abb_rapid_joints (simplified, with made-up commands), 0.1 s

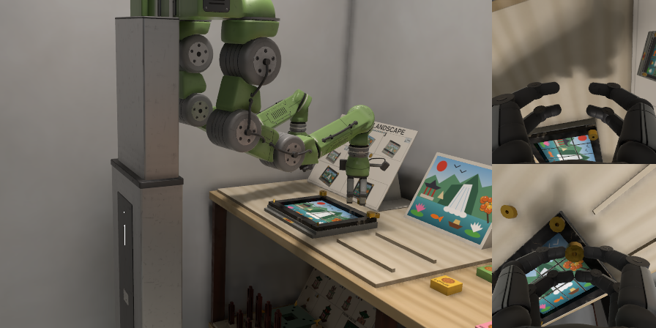R joints -11 -15 69 54 130 135 -92, 495 -120 90, 2 0 -100, -60 -80 -2, 20, tips 19 -17 131, 18 19 131, -18 8 126, -18 -8 126. L joints 10 4 47 60 123 144 -83, 536 280 95, 0 0 -100, 97 -26 0, 38, tips 19 27 131, 18 -27 131, -18 -26 130, -18 27 130. Torso joints 712. Base. Camera -560 -1414 581, 45 86 -22, 89 -46 3
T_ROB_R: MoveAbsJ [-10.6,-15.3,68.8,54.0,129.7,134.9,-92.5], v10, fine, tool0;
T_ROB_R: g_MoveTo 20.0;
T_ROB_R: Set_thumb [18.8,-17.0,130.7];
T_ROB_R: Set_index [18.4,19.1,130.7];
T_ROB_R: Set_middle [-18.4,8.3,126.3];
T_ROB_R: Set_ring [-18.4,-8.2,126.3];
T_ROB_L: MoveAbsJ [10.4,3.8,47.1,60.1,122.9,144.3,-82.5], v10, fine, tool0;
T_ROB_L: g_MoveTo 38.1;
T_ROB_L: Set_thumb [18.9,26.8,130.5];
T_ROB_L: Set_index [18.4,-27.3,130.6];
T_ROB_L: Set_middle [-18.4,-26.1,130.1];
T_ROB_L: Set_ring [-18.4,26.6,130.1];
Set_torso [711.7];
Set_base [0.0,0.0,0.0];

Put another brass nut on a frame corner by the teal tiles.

T_ROB_R: MoveAbsJ [-14.1,-27.2,70.9,66.0,124.8,141.3,-71.2], v500, fine, tool0;
T_ROB_R: g_MoveTo 4.9;
T_ROB_R: Set_thumb [18.8,-13.5,128.6];
T_ROB_R: Set_index [18.4,12.6,128.3];
T_ROB_R: Set_middle [-18.4,13.4,128.3];
T_ROB_R: Set_ring [-18.4,-13.3,128.3];
T_ROB_L: MoveAbsJ [10.3,3.8,47.0,60.2,122.9,144.2,-82.4], v10, fine, tool0;
T_ROB_L: g_MoveTo 38.2;
T_ROB_L: Set_thumb [18.9,26.7,130.5];
T_ROB_L: Set_index [18.4,-27.1,130.6];
T_ROB_L: Set_middle [-18.4,-26.2,130.0];
T_ROB_L: Set_ring [-18.4,26.8,130.2];
Set_base [0.0,-0.1,0.0];
